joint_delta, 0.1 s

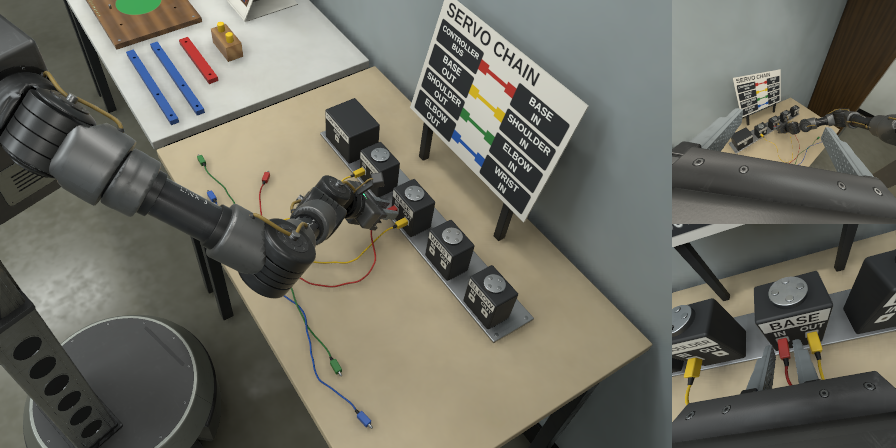R joints 35 50 -69 81 0 -42 -93, 627 -458 62, 74 -22 -64, -29 -96 0, 26. L joints 110 44 -60 143 -51 -9 -43, 400 38 653, 41 -87 -29, -91 -41 -5, 110. Torso joints 896. Camera -145 -1010 1199, 46 42 -78, 68 -73 0

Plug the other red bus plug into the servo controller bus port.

R495524501551497480501500 L501500500502500500502500
